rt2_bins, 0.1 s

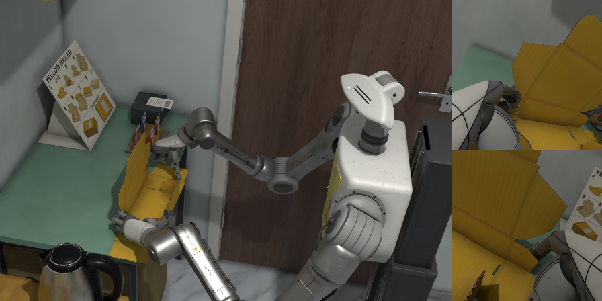R 657 -264 31, 6 20 -98, 100 -2 6, 104, tips 9 -10 133, 25 113 135, 7 113 135, -11 43 71. L 647 -32 44, -3 -89 -45, -100 2 2, 104, tips 9 13 130, 26 -120 128, 8 -122 129, -11 -119 128. Base. Camera 273 1370 1347, 9 -81 -58, -98 -16 8

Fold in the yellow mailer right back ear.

0 120 129 128 128 129 131 0 128 128 128 128 128 128 128 128 128 128 128 128 128 128 128 128 128 128 2 128 128 128 128 128 128 128 128 128 128 128 128 128 128 128
